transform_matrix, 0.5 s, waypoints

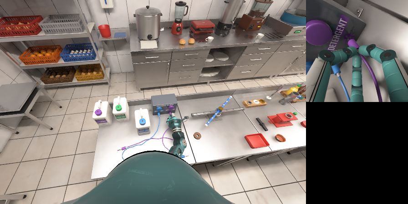R 565 -131 39, 82 9 -56, -55 -9 -83, 5, tips 0 -9 152, 11 6 153, -9 5 152. Base. Camera 104 2 829, 61 1 -79, 2 -100 0
matrix: 0.122 -0.553 0.824 0.565 -0.992 -0.086 0.089 -0.131 0.022 -0.829 -0.560 0.039; gripper: 0.005; thumb: 0.000 -0.009 0.152; index: 0.011 0.006 0.153; middle: -0.009 0.005 0.152
base: 0.000 0.000 0.000

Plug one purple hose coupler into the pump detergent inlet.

matrix: 0.122 -0.554 0.823 0.583 -0.992 -0.086 0.089 -0.129 0.021 -0.828 -0.560 0.039; gripper: 0.000; thumb: 0.000 -0.004 0.149; index: 0.003 0.001 0.148; middle: -0.002 0.001 0.148
base: 0.000 0.000 -0.001
